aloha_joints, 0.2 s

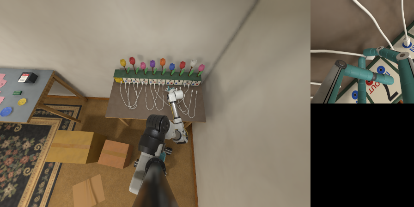R joints -31 1 70 117 35 -64 -6, 51 -733 873, 39 -51 -77, 46 -62 64, 35, tips 0 54 154, 8 4 198, -9 4 198. Torso joints 490. Base. Head -72 66. Camera -12 -66 1991, 13 -38 -91, -95 -31 0
[-0.549, 0.011, 1.228, 2.046, 0.612, -1.120, -0.112, 0.20, 0.000, 0.054, 0.154, 0.008, 0.004, 0.198, -0.009, 0.004, 0.198, 0.490, 0.000, 0.000, 0.000, -1.260, 1.151]

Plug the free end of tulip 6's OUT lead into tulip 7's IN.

[-0.414, -0.015, 1.213, 2.098, 0.329, -1.210, 0.121, 0.12, 0.000, 0.053, 0.154, -0.003, 0.002, 0.194, 0.002, 0.002, 0.195, 0.490, 0.000, 0.000, 0.000, -1.261, 1.151]
